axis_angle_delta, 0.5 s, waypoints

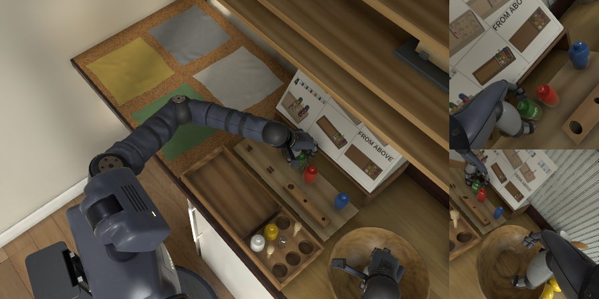R 573 -275 204, 0 0 -100, 87 50 0, 69, tips 15 5 124, 24 89 125, 6 89 126, -10 40 66, -21 39 59. L 643 146 72, 1 0 -100, -100 4 -1, 53, tips 15 -13 124, 24 -81 125, 6 -82 125, -10 -40 66, -22 -39 60. Base. Camera 113 -374 1332, 22 45 -87, 90 -44 0

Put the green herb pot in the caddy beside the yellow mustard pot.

right position: 0.1 0.0 -0.1; rotation: -0.27 0.96 0.04 0.1; gripper: 7.0; thumb: 0.0 0.0 0.0; index: 0.0 -0.1 0.0; middle: 0.0 0.0 0.0; ring: 0.0 0.0 -0.1; little: 0.0 0.0 0.0
left position: 0.3 0.0 -0.1; rotation: 0.00 0.03 -1.00 16.9; gripper: 5.6; thumb: 0.0 0.0 0.0; index: 0.0 0.0 0.0; middle: 0.0 -0.5 0.1; ring: 0.0 0.0 0.0; little: 0.1 0.0 0.0
base: 0.0 0.0 0.0
